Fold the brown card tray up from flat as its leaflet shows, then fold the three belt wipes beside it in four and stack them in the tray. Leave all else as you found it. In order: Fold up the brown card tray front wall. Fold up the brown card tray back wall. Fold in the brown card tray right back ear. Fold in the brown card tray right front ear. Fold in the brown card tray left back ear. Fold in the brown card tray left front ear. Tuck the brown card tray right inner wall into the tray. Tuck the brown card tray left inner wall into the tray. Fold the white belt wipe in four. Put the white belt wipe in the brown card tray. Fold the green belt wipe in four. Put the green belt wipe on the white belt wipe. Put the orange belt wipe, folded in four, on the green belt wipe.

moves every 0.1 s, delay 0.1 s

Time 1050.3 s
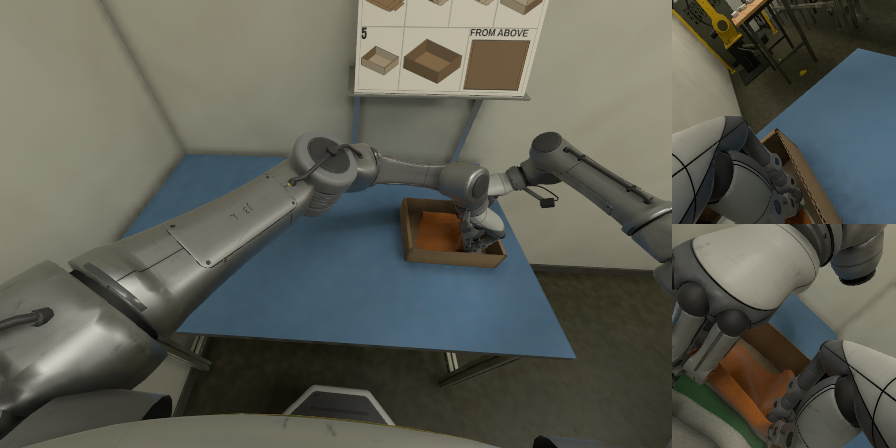C550 R594636376485598509401485505000t517540632i525550634m506543631r489551631e633574288 L593639346497600504401497513000t517458634i525452634m507449635r489449631e491562326 E505550

R504505499500500492500t503527487 L504506498500499493500t505464481
R503502499500500495500t503527487 Lt505464481
Rt503527487 L499500499500500498500t505464481
Rt503527487 L499499499t505464481
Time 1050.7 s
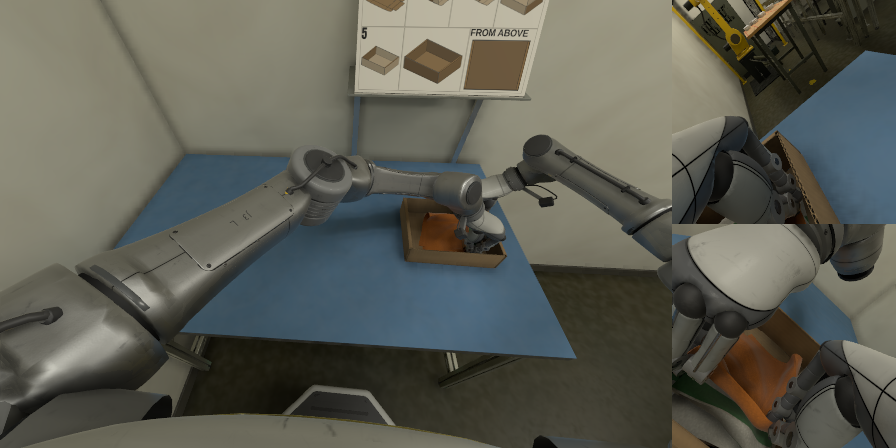C550 R596638376493599509400493506000t517540632i525550634m506543631r489551631e633573288 L595640346504600503401503512000t517458634i525452634m507449635r489449631e490565326 E505550

Rt503527487 Lt505464481
Rt503527487 Lt505464481
Rt503527487 Lt505464481r500499500
R499499499t501520492i496489494m500504501r500505500 L498500498t503473487i497508496m499505496r500494500
Rt499504499i500506500m501517504r500515501 L498501498t500495497i500493501m500490500r500489500
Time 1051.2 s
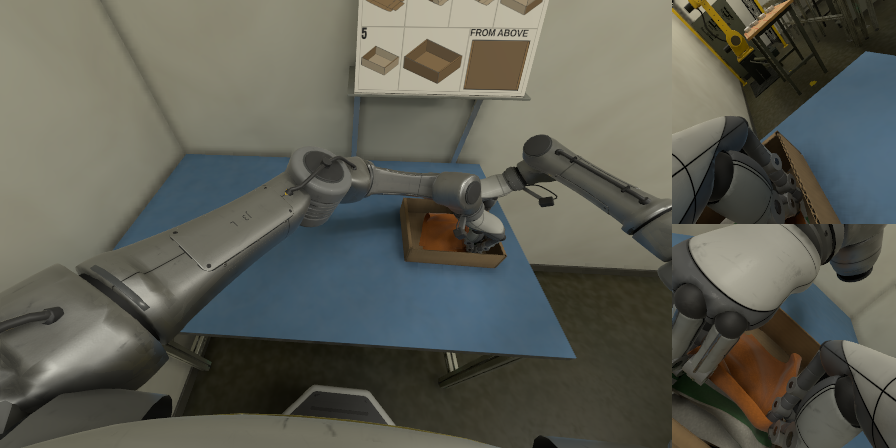C550 R596638376493599509400493505000t517540632i526550634m506543631r489552631e633573288 L595641346504600503401504512000t517458634i525451634m506448635r489447631e489566326 E505550

R500500499t498491502i500520501m502526505r500518500 Lt498512500i501480502m500482501r500479500
R501500499t497486503i499520501m501524504r500512500 L499500499t497517501i500477501m501478501r500484500
R501500498i499519500m500518502r500509499 Li500483500r500490500
R501499498t499495501i497510499m499511500r500505500 L498499499t499507501i499492500m500494500r500495500
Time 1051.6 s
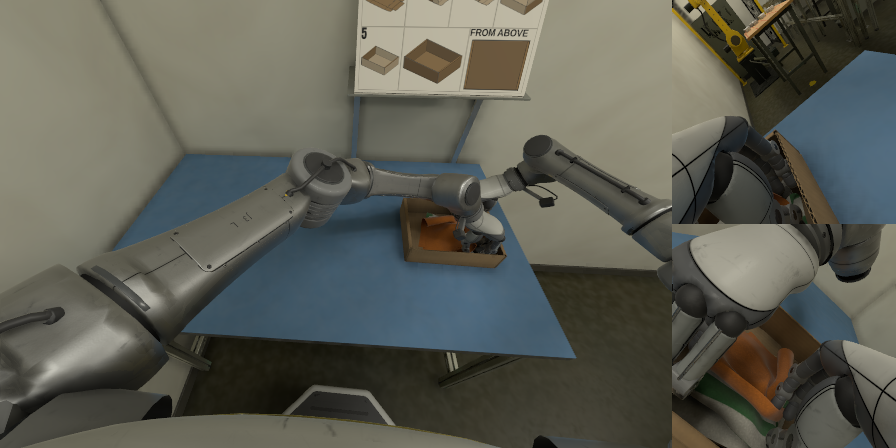C550 R597639376493599509400493505026t515529634i526572635m507571635r489570631e633573288 L595641346504600503401504512028t515472634i525428635m507426635r489428631e490566326 E505550

R501498499i498502500m499504500
R501499499i500497500 Li500499500
R500499499m500499501 L499498499
R500498499i501497500m500499500
